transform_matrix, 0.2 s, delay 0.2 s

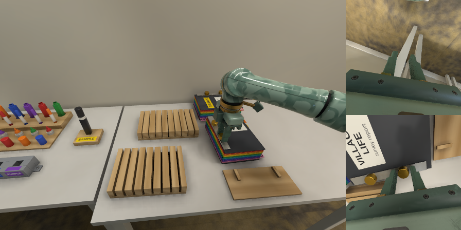R 526 -286 937, -1 0 -100, -100 10 1, 32. L 294 149 662, 19 -22 -96, 8 97 -21, 28. Base. Head -12 37. Camera 171 -18 1336, 78 -17 -60, -21 -98 0
right matrix: -0.099 -0.995 -0.008 0.526 -0.995 0.100 -0.005 -0.286 0.005 0.007 -1.000 0.937; gripper: 0.032
left matrix: -0.977 0.083 0.195 0.294 0.038 0.974 -0.222 0.149 -0.208 -0.210 -0.955 0.662; gripper: 0.028
base: 0.000 0.000 0.000
head: -0.214 0.649

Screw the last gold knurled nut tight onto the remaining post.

right matrix: 0.731 -0.683 -0.004 0.526 -0.683 -0.731 -0.003 -0.285 0.000 0.005 -1.000 0.937
